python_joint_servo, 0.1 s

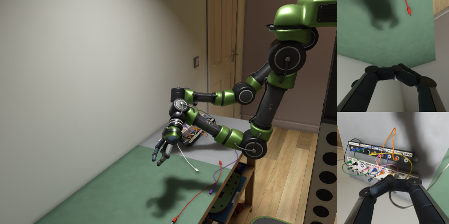R joints -32 39 59 -63 -110 -88, 639 -38 991, 10 -35 -93, -21 90 -37, 0, tips 0 -6 148, 12 -20 99, -12 13 146. L joints 15 7 113 -66 -106 -73, 480 495 1039, 28 57 -77, -75 63 19, 0, tips 0 18 145, 12 21 97, -12 -20 147. Torso joints 685. Base. Camera -52 1223 1624, 50 -78 -39, -85 -52 -7
right.servo_j([-0.560, 0.686, 1.034, -1.096, -1.915, -1.534])
right.gripper.move(0.000)
right.move_thumb(0.000, -0.006, 0.148)
right.move_index(0.012, -0.020, 0.099)
right.move_middle(-0.012, 0.013, 0.146)
left.servo_j([0.257, 0.130, 1.971, -1.160, -1.854, -1.268])
left.gripper.move(0.000)
left.move_thumb(0.000, 0.018, 0.145)
left.move_index(0.012, 0.021, 0.097)
left.move_middle(-0.012, -0.020, 0.147)
torso.move(0.685)
base.move(0.000, 0.000, 0.000)

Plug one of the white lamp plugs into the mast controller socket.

right.servo_j([-0.573, 0.681, 0.908, -1.053, -1.878, -1.195])
right.move_thumb(0.000, 0.008, 0.142)
right.move_index(0.012, -0.021, 0.097)
right.move_middle(-0.012, -0.006, 0.137)
left.servo_j([0.256, 0.129, 1.972, -1.160, -1.855, -1.269])
left.move_thumb(0.000, 0.018, 0.146)
left.move_index(0.012, 0.021, 0.098)
